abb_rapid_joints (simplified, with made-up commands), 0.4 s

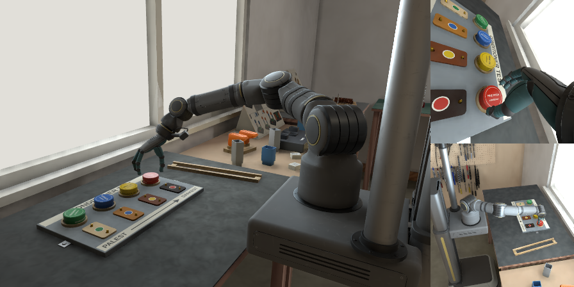R joints -131 -76 -116 69 -38 44 -50, 613 -50 57, 0 0 -100, 68 73 0, 56, tips 13 5 104, 18 74 106, 3 73 105. Torso joints 556. Base. Camera -66 758 453, 46 -84 -28, -87 -49 2
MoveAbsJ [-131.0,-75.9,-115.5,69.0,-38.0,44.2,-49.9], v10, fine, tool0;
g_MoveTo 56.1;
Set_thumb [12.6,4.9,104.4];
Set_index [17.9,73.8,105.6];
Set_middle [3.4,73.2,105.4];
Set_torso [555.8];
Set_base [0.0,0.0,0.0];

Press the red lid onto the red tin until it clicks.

g_MoveTo 30.0;
Set_thumb [12.6,16.1,104.5];
Set_index [17.9,61.5,105.7];
Set_middle [3.4,60.0,105.5];
Set_base [0.1,-0.2,0.0];
